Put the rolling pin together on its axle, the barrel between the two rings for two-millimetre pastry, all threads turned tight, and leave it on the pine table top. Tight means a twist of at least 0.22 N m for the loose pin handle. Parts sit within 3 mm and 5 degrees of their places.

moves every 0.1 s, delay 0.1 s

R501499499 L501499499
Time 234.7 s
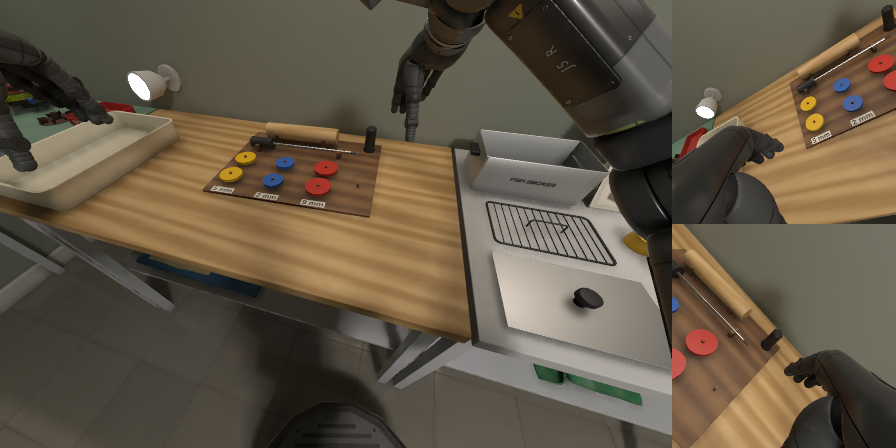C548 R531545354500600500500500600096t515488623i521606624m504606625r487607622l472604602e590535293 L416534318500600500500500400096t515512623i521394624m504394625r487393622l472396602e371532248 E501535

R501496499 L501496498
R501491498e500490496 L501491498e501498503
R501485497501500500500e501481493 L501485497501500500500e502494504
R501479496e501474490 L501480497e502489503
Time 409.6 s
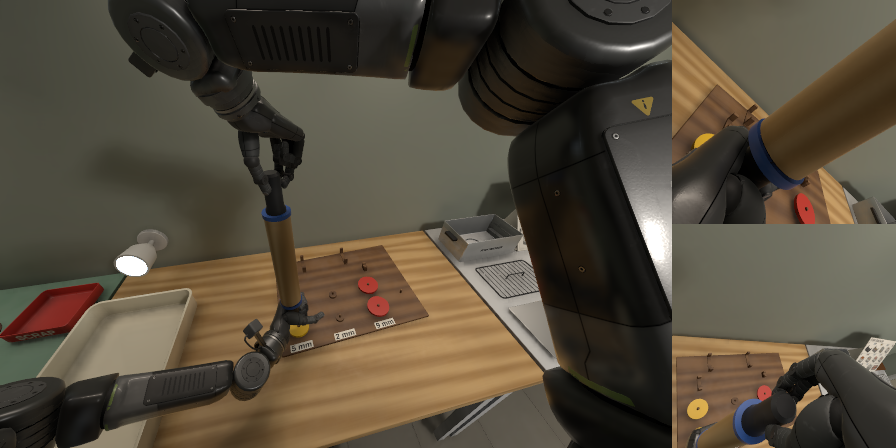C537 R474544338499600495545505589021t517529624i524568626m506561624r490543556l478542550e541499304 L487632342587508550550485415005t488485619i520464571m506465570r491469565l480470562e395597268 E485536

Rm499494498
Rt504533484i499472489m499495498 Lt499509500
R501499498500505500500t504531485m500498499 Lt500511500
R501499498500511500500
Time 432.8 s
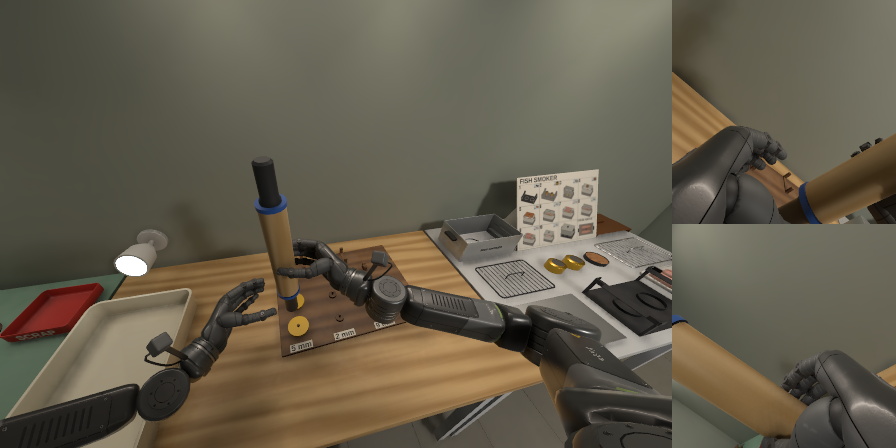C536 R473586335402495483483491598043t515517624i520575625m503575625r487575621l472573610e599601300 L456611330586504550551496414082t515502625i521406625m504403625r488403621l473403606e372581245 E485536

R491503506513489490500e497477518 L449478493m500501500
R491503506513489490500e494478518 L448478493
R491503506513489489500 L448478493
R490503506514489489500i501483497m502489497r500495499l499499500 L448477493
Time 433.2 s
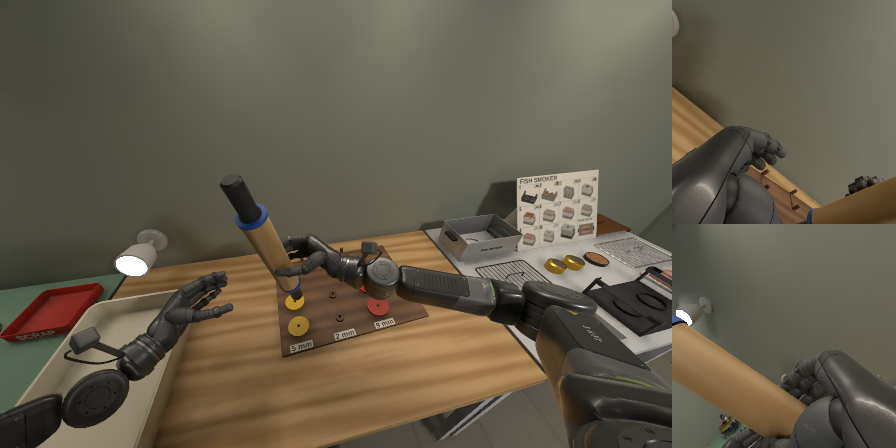C536 R469589337406512469467477592043t515517624i520575625m503575625r487575621l472573610e597592307 L436603327586504550550496414084t515503624i521404626m504404625r488403621l473403606e366571227 E485536

R490502506514489489500 L449477493
R490502505513489489500 L450478494m500499500
R490502505513489490500 L454480494
R490503505513489490500 L461482495
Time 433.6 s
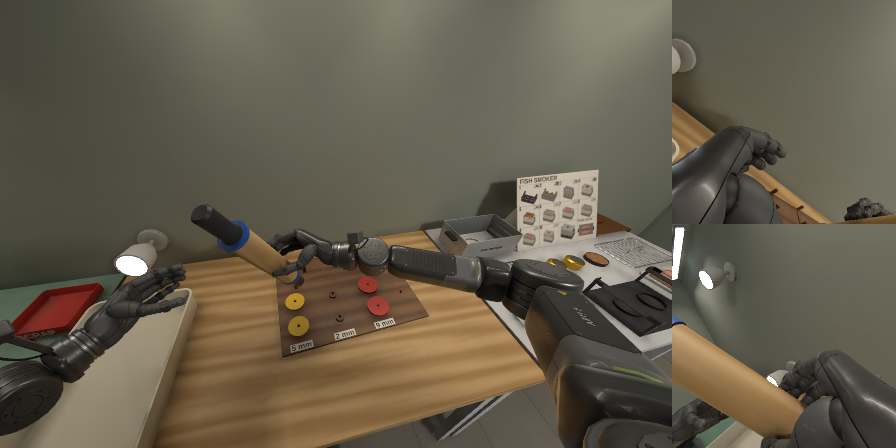C536 R465592339415533459449468580043t515516624i521574626m505575625r487575621l472573610e593585314 L416594325586504550550496414084t515503624i521404626m504404625r488403621l473403606e365564213 E485536

R490503505514489490500 L470486495
R489504506514489489500 L480490496
R488509505513489489500 L491494498
R486513505513489490500 L498497499
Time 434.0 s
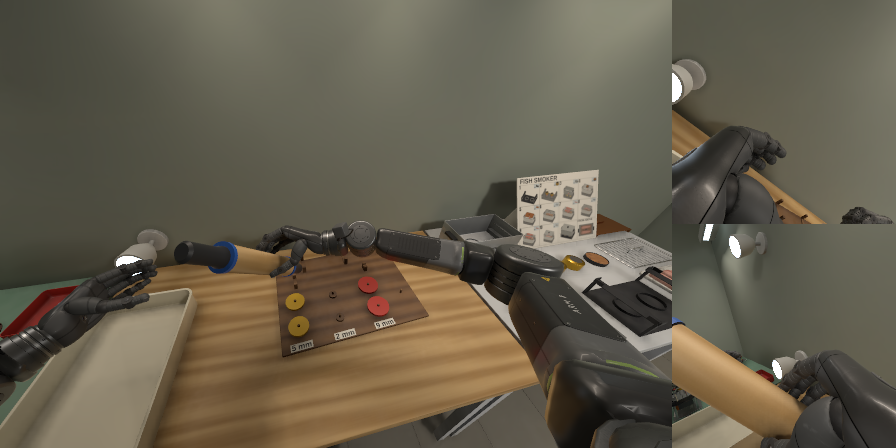C536 R461595341428552455433463564043t515516624i521574626m505575625r487574621l471573610e586581319 L404590323586504550550496414084t515503624i521404626m504403625r488403621l473403606e365561207 E485536

R484518505513489490500
R482521505514489490500
R482522504514489489500
R482522504513490490500
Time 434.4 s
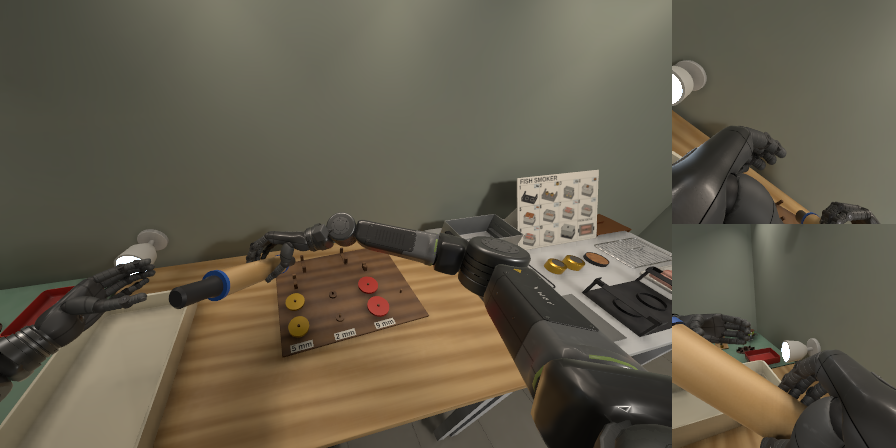C536 R454604343443569456419463546043t515516624i521574626m505575625r487574621l471573610e575579324 L404590323586504550550496414084t515503624i521404626m504403625r488403621l473403606e365561207 E485536

R481523504513489490500e463494508
R481524504514489490500t502533491i499484496r501495499l500498500e462492507
R481523504514489489500 L502498499
R482524504514489489500
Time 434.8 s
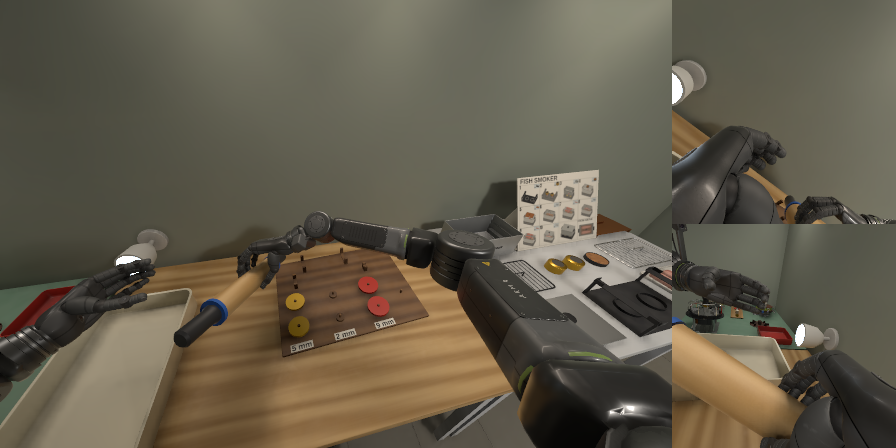C536 R447615345461584462409469527043t516516624i521574626m505575625r487574621l472572610e561578326 L404590323586504550550496414084t515503624i521404626m504403625r488403621l473403606e366561207 E485536

R482523504513489490500
R482524503513489490500
R482527503513490490500
R483532502513490490500
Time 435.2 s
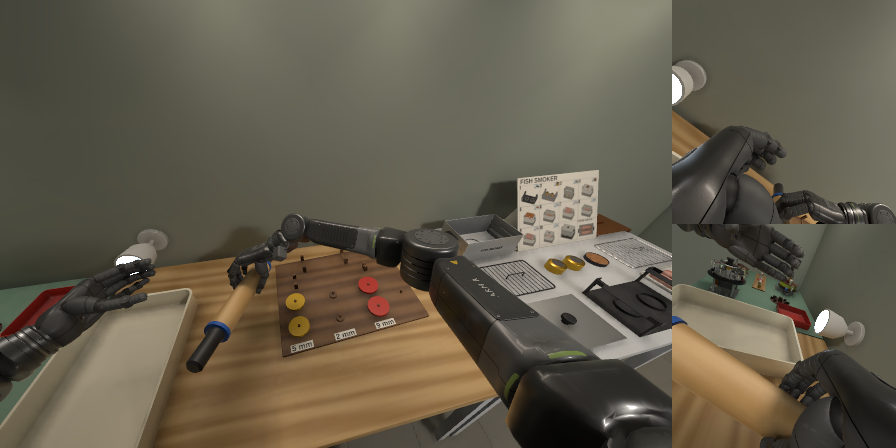C537 R440626347478594474402480507043t516516624i521574625m505574625r487574621l472572610e545577326 L404590323586504550550496414084t515503624i521404626m504403625r488403621l473403606e366561206 E485536

R489538501510492493500
R495539500507495495500
R500532500504497497500e483512491
R501520500t500533491i500484497l500498500e488507494
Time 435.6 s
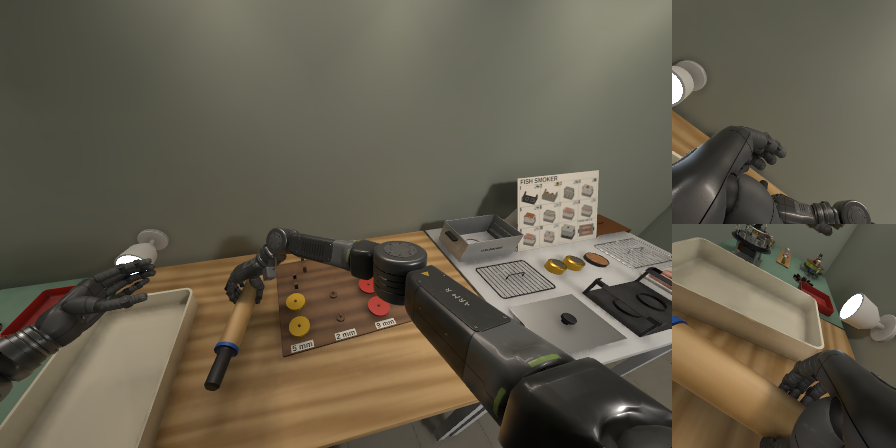C536 R436642348490598484401489496043t516516624i521574625m505574625r487574621l472572610e532581322 L405590323586504550550496414084t515503624i521404626m504403625r488403621l473403606e366561207 E485536

R501508499e493503497
R501501498501500500500
hold
hold
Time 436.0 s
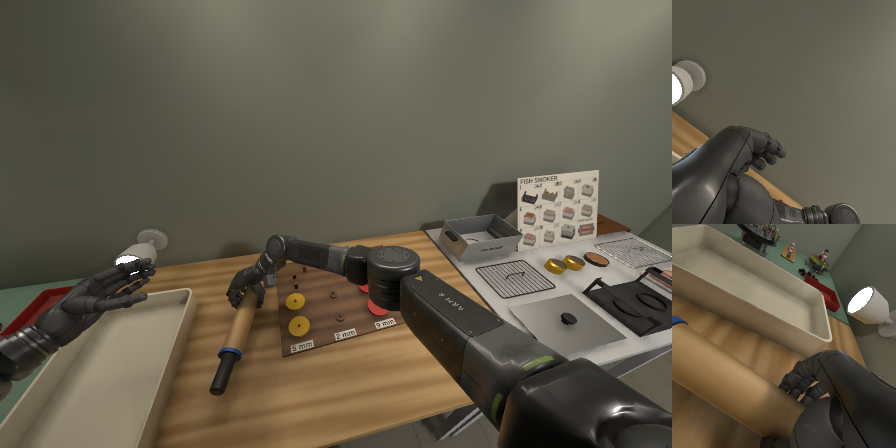C536 R436647348491598485401490495043t516516624i521575626m505574625r487574621l471572610e529583321 L405589323586504550550496414084t515503624i521404626m504403625r488403621l473403606e366561206 E485536

hold
hold
R502496500
L503498498
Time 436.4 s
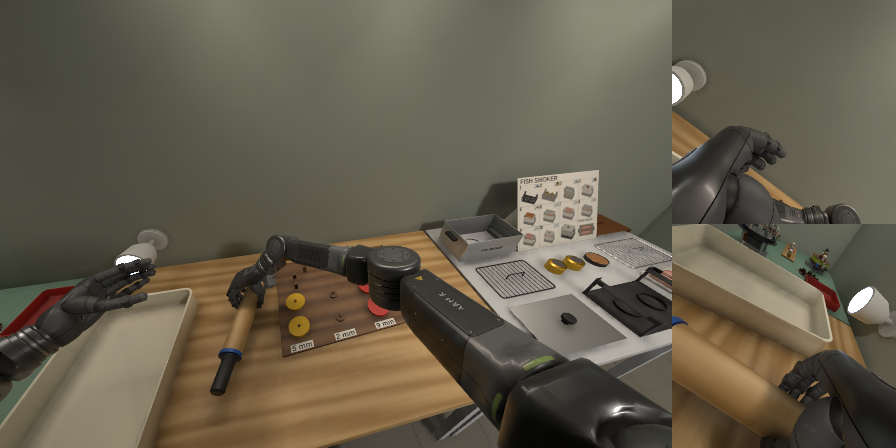C536 R436647348491599485401490495043t516516624i521575626m505574625r487574621l472572610e529583321 L405589323586504550550496414084t515503624i521404626m504403625r488403621l473403606e366561207 E485536

R502496500
hold
Rt499533491i500484496m500490497l501498499 L502498499
hold
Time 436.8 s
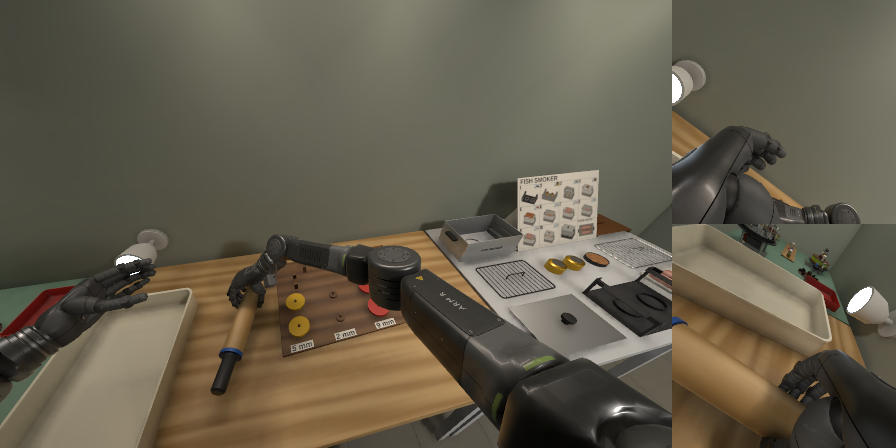C536 R436647349491599485401490495043t516516624i521575626m505574625r487574621l472572610e529583321 L405589323586504550550496414084t515503624i521404626m504403625r488403621l473403606e366561206 E485536

hold
hold
R501501499501500500500
R501505499502500500500
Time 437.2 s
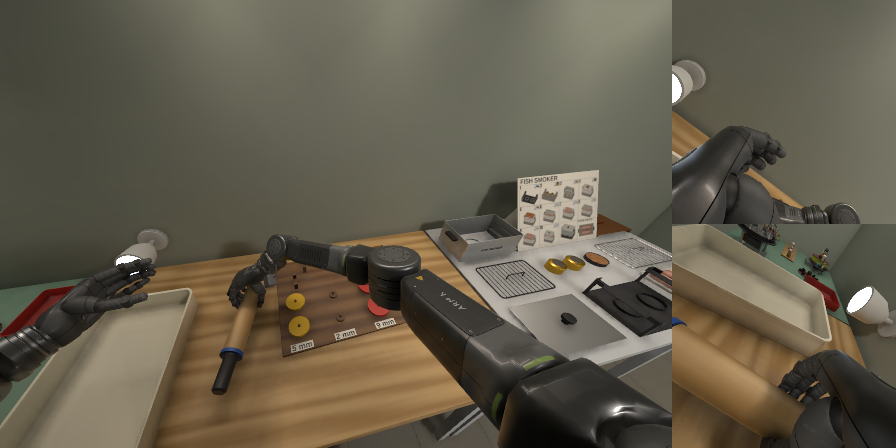C536 R436647349491599486401490495043t516516624i521574626m504574625r487574621l472571609e529583321 L405589323586504550550496414084t515503624i521404626m504403625r488403621l473403606e366561206 E485536

R502509498502500500500
R502509499503500500500
R501508499
R501506499502500500500
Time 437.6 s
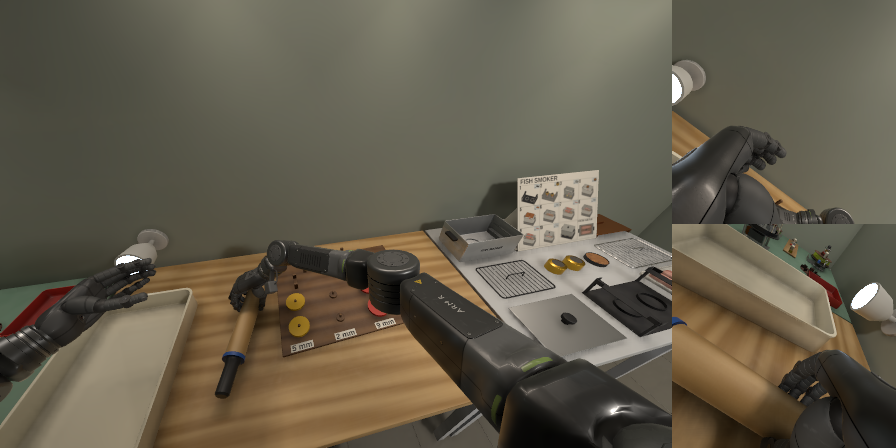C536 R437651349491599489401490494043t515516624i521574626m504574625r487574621l472571609e529585320 L405589323586504550550496414084t515503624i521404626m504403625r488403621l473403606e366561206 E485536

R501504499
R502502499
R501501500t499533491l499499500
R501500500
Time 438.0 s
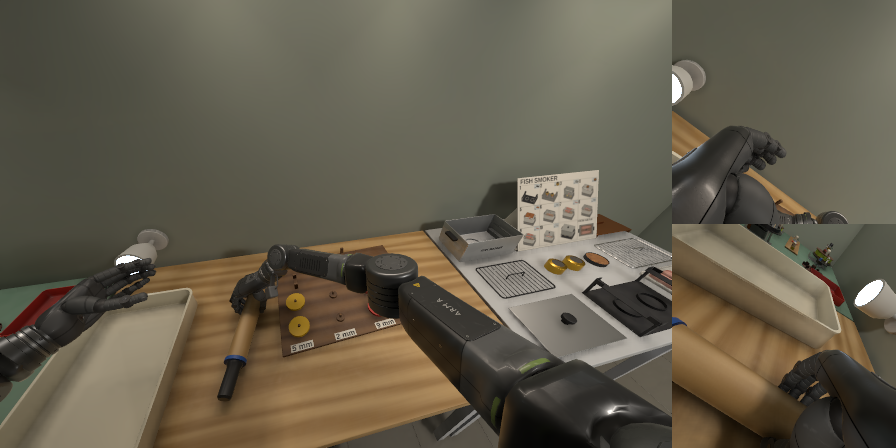C536 R436654349491599490401490494043t515516624i521574626m504574625r487574621l472571609e528587319 L405589323586504550550496414084t515503624i521404626m504403625r488403621l473403606e366561206 E485536

R501499499
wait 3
R502500499t499517497i500492499m500495499r500498500l500499500
Rt501500500i500499500m500499500r500499500l500499500
Rt500499500i500501500m500501500r500501500l500501500
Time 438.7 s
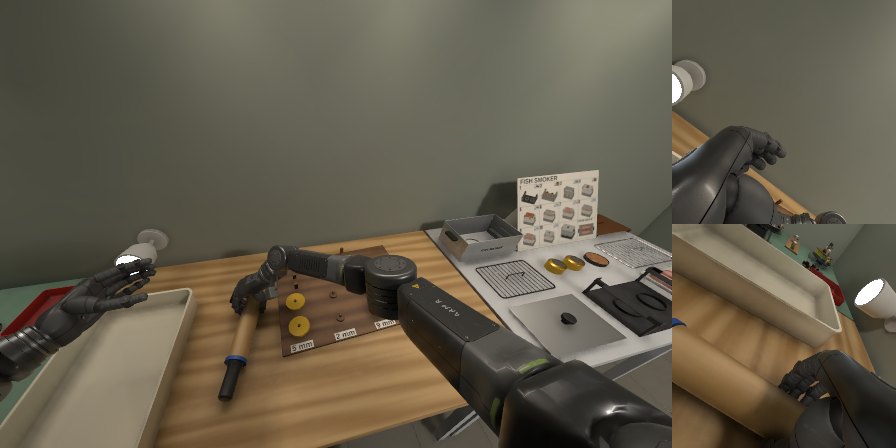C536 R436655349491599490401490494044t515516624i521575626m504575625r487574621l472572609e528587319 L405589323586504550550496414084t515503624i521404626m504403625r488403621l473403606e366561206 E485536

R502500499500500500500t500499500i500502500m500502500r500502500l500502500
Rt500499500i500502500m500503500r500503500l500503500
Rt500498500i500503500m500503500r500503500l500503500
Rt500494500i500508500m500508500r500508500l500512500
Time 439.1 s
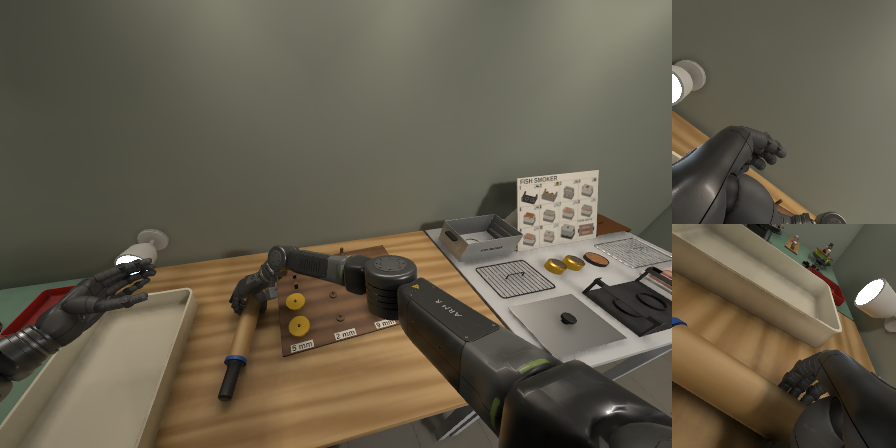C536 R436655349491599490401490494049t515513625i521577626m504578626r487577621l472574609e528587319 L405589323586504550550496414084t515503624i521404626m504403625r488403621l473403606e366561207 E485536

Rt500490499i500514499m500512499r500513500l500516500
Rt500490500m500512500r500513500l501514499
Ri500507500m500507500l501506499
Rl500503499
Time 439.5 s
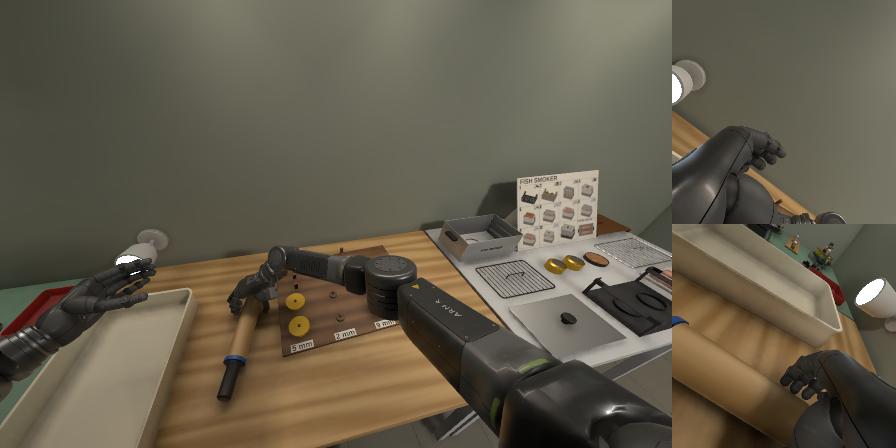C536 R436655349491599490401490494072t515503624i521591625m504590625r487590622l472591609e528587319 L405589323586504550550496414084t515503624i521404626m504403625r488403621l473403606e366561207 E485536

hold
R501491499
R501479499t500501500
R505465499
R511454499e523471516
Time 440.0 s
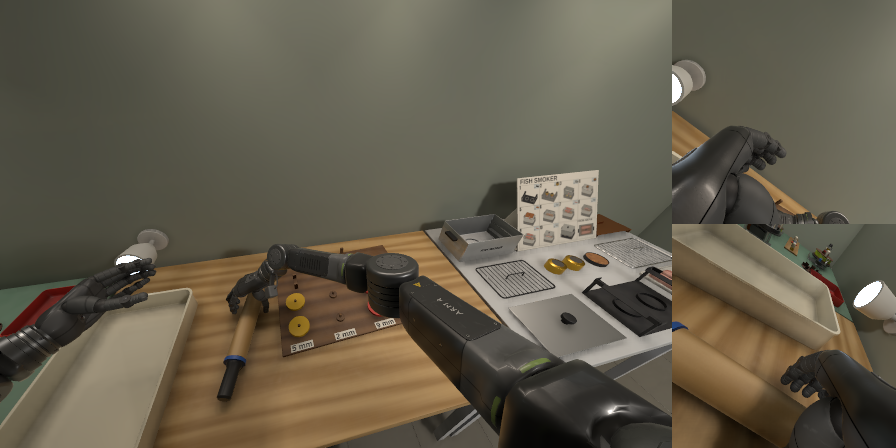C536 R436652349491599490401490494075t515502625i521592626m504591626r487592622l472593608e529586320 L405589323586504550550496414084t515503624i521404626m504403625r488403621l473403606e366561207 E485536

R520449497e532466518
R529448495e541466516
R533453494e542470512
R533457495e538473508
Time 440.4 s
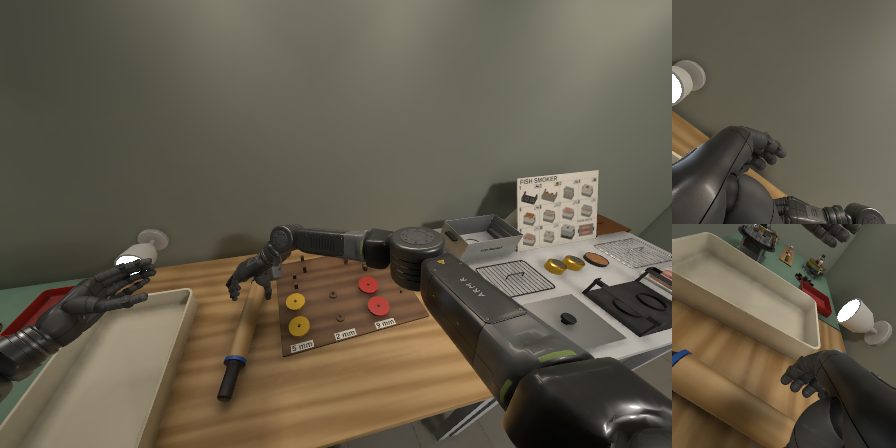C536 R443634348491599491401490494074t515502624i521592626m504591626r487592622l472593608e542574327 L405589323586504550550496414084t515503624i521404626m504403625r488403621l473403606e366561207 E485536

R527464495
R521472496
R513482497
R507491499
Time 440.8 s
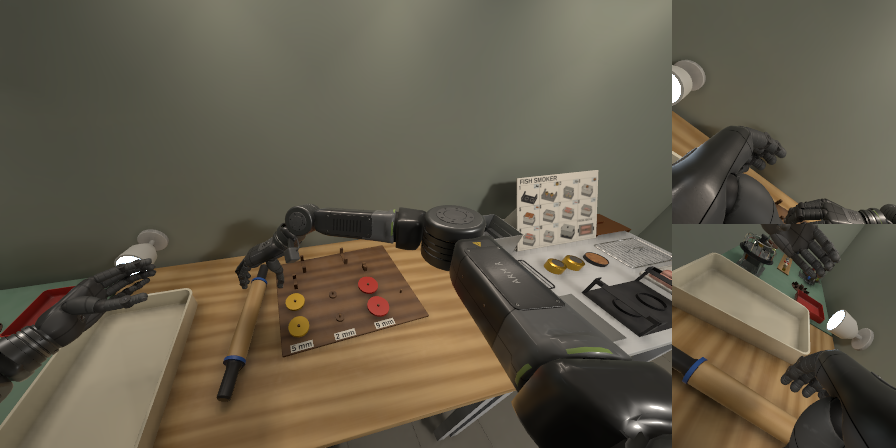C536 R453619346491599490401490494074t515502624i521592626m504591626r487592622l472593608e554565329 L405589323586504550550496414084t515503624i521404626m504403625r488403621l473403606e365561207 E485536

hold
hold
R501499499
hold
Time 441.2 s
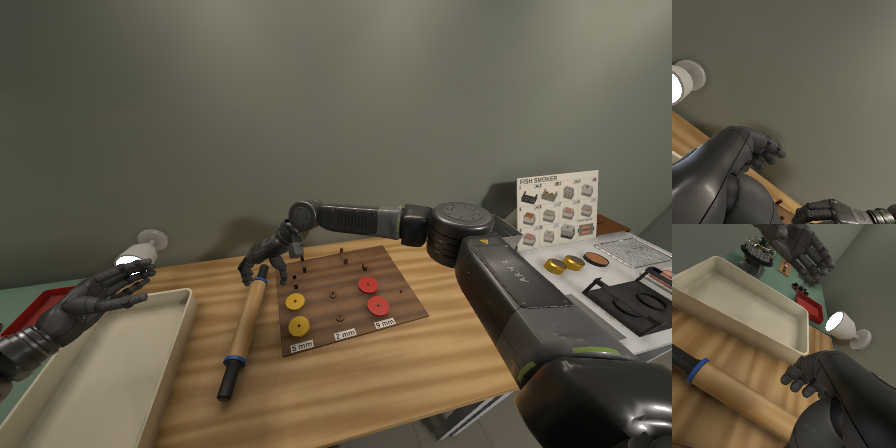C536 R455617346491599490401490494074t515502624i521592626m504591626r487592622l472593608e556564329 L405589323586504550550496414084t515503624i521404626m504403625r488403621l473403606e366561207 E485536

hold
hold
hold
hold
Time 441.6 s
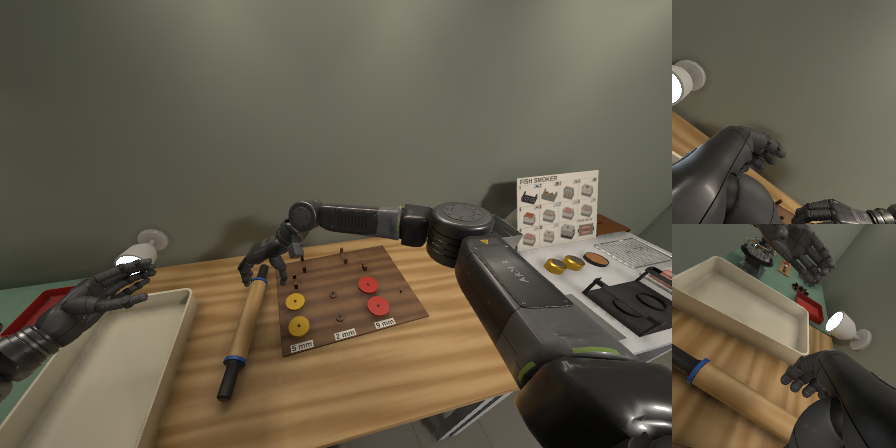C536 R455617346491599490401490494074t515502624i521592626m504591626r487592622l472593608e556564329 L405589323586504550550496414084t515503624i521404626m504403625r488403621l473403606e366561207 E485536

hold
hold
hold
hold
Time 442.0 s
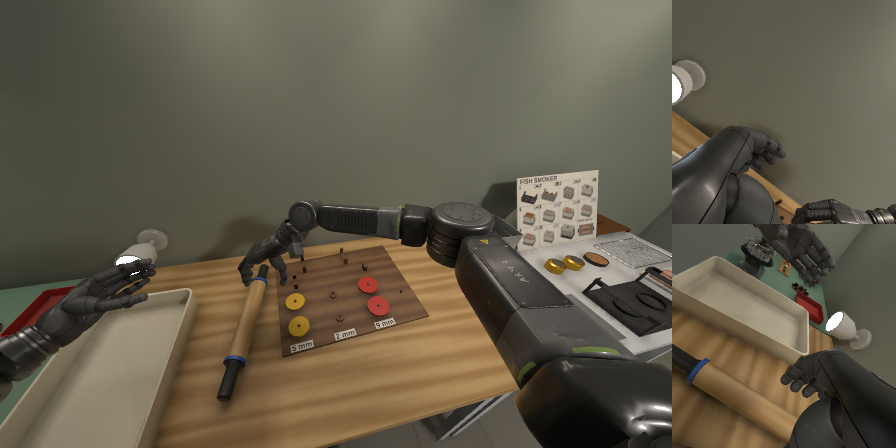C536 R455617346491599490401490494074t515502624i521592626m504591626r487592622l472593608e556564329 L405589323586504550550496414084t515503624i521404626m504403625r488403621l473403606e366561207 E485536

done
